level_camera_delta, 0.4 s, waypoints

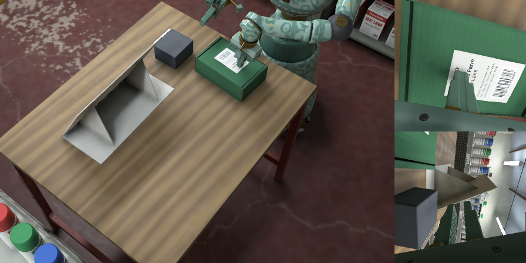R 32 1301 1366, -55 12 -83, 21 -94 -28, 13. L 172 1368 1210, -13 99 3, -74 -12 66, 0. Base. Camera 1459, 0 84 55, 100 -1 0

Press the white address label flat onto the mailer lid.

R474481533500500500500 L501506499500500500500 B500500500
